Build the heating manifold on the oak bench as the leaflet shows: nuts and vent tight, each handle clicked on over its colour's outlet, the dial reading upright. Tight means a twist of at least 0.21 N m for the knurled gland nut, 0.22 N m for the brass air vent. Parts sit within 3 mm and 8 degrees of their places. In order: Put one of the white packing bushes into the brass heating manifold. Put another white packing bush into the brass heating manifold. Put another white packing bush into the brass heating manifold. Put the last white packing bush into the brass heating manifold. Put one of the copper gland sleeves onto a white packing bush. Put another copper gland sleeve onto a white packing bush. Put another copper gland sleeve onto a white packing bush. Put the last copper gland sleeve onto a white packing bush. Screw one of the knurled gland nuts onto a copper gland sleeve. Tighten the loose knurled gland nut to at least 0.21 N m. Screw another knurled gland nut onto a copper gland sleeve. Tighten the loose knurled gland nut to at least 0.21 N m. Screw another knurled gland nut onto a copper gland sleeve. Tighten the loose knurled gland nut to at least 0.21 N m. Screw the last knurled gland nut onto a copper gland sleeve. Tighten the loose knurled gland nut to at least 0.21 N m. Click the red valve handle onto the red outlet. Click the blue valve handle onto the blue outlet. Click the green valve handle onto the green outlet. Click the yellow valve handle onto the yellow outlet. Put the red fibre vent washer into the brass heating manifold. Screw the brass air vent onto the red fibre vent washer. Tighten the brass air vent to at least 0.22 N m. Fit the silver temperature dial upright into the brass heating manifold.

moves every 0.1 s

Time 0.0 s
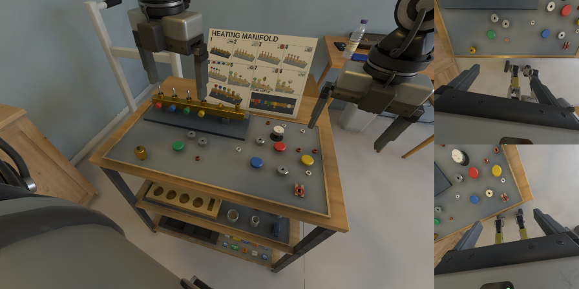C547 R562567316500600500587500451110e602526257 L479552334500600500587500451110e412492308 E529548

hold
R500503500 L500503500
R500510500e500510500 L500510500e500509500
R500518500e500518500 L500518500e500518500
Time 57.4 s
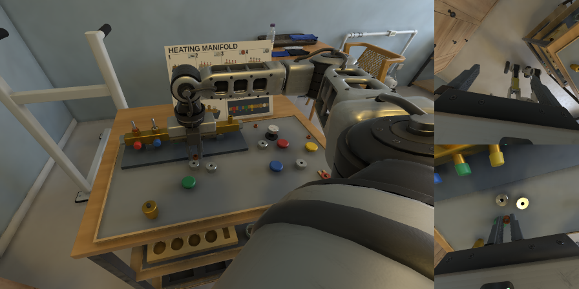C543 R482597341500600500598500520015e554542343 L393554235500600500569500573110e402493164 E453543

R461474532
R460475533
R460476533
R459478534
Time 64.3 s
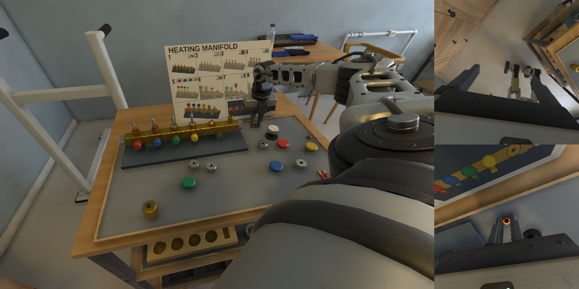C543 R538616398500600500600500508015e570542337 L393554235500600500569500573110e402493164 E453543

hold
hold
R498486499500499500500
R493471497
R482460493500498500500
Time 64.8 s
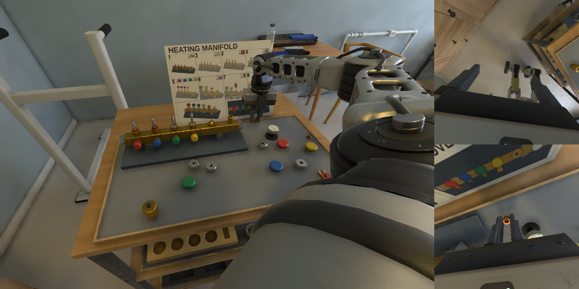C543 R535608397500600500600500509015e572540336 L393554235500600500569500573110e402493164 E453543

R470456489
R461459485500498500500
R454465483499497500500e486493508
R450471482
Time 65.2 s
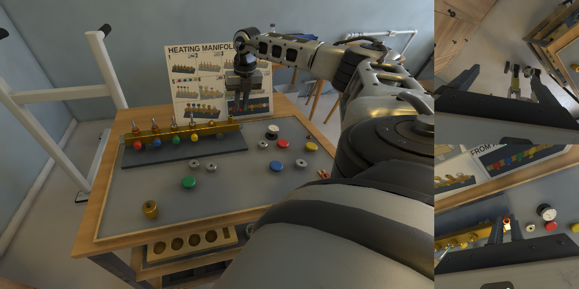C543 R517590391500600500599500513015e569537338 L393554235500600500569500573110e402493164 E453543

R447476480500498500500
R446481479500497500500
R446483480500497500500
R445486480
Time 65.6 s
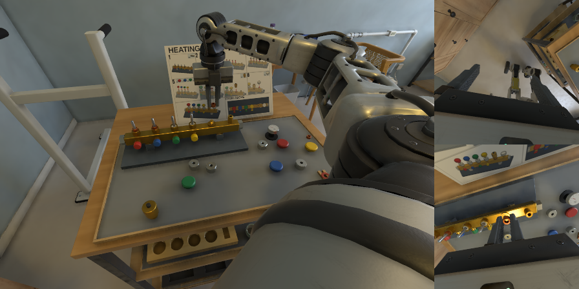C543 R493582382500600500599500516015e556536343 L393554235500600500569500573110e402493164 E453543

R444489479500498500500
R444493479499497500500
R446496479
R457501484500498501500
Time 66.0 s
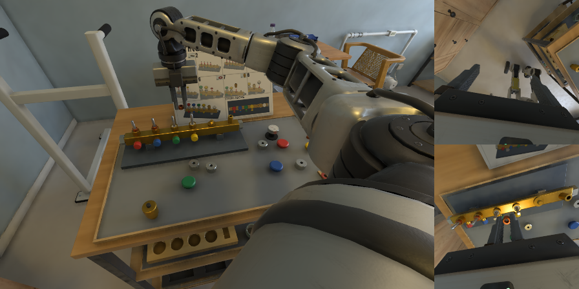C543 R469579372500600499598500519015e537536346 L393554235500600500569500573110e402493164 E453543

R472506489
R487505495500499500500
R497502499
hold
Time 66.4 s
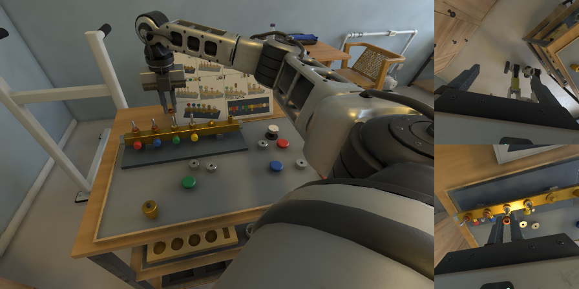C543 R464581370500600500598500520015e531537346 L393554235500600500569500573110e402493164 E453543

hold
hold
R500504501
R500508501
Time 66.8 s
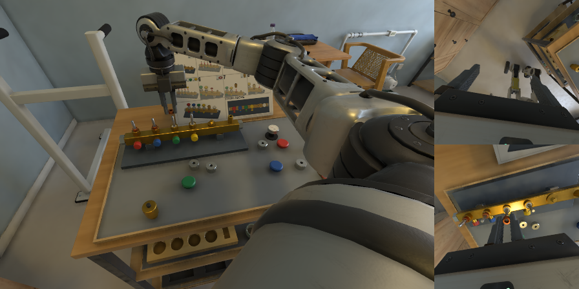C543 R464582371500600500598500521015e531537346 L393554235500600500569500573110e402493164 E453543

R500510500
R500510500
R500513500
R500517500
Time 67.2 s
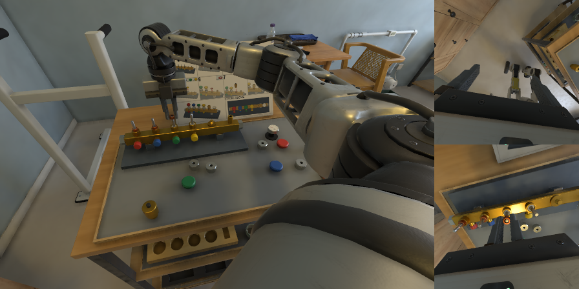C543 R464587371500600500598500521015e531539346 L393554235500600500569500573110e402493164 E453543

R500519500
R500517500
R500511500
R500505500
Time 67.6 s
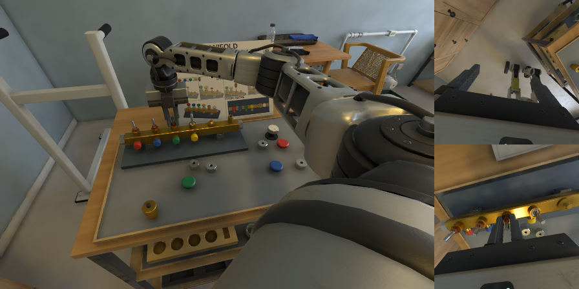C543 R464593371500600500598500521015e531542345 L393554235500600500569500573110e402493164 E453543

hold
hold
hold
R500500500500500500513
hold
